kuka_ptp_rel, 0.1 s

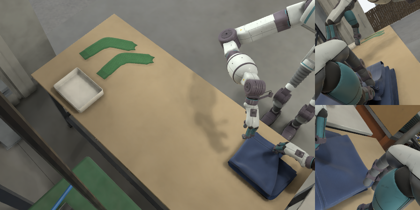R joints 75 41 -50 112 48 -67 14, 750 -90 154, 18 0 -98, 76 64 14, 40, tips 21 27 153, 30 88 155, 6 89 154. L joints 57 39 -32 96 102 -64 -55, 687 103 77, 1 -47 -89, -18 87 -46, 0, tips 23 -51 152, 31 -70 155, 5 -64 152. Torso joints 452. Base. Camera 1550 57 1677, -34 -35 -88, -69 72 -2

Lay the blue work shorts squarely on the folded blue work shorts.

R: GRIP(40.2)
L: PTP_REL {A1 0.00, A2 -0.19, A3 -0.11, A4 -0.19, A5 -0.13, A6 0.07, A7 -0.10}
